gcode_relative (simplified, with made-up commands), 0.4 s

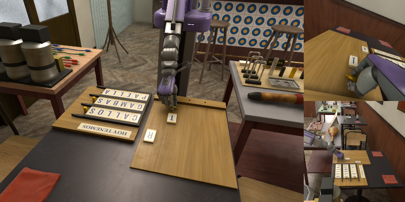R 653 127 26, 6 32 -95, 98 -18 0, 7, tips 15 29 122, 15 66 123, 6 36 86, -9 31 78, -18 32 70. Base. Camera 1374 218 545, -80 -21 -57, -28 96 3

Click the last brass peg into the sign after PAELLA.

G91 G1 X-0.3 Y-2.5 Z-0.9 A14.1 B-2.6 C-0.2 S6.4
